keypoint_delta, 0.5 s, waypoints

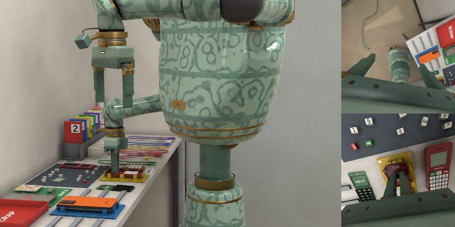R -199 471 1673, 0 100 1, 17 -1 99, 9. L -130 143 1082, 0 100 0, -61 0 79, 110. Base. Camera 503, 0 16 99, 100 0 0

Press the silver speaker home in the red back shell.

R500491500500501504499501495 L500500500499499500499499500 B500500500
